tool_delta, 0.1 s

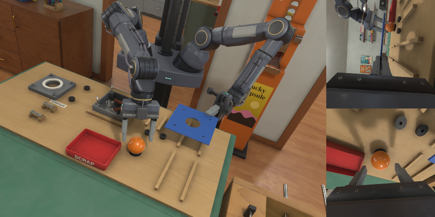R 20 554 577, 5 94 -34, 99 1 17, 75. L 275 537 734, -66 0 -75, 0 100 0, 3. Base. Camera 634, 11 59 80, 98 -18 0

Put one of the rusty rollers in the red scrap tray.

R497498474499500497497 L500500500500500500497
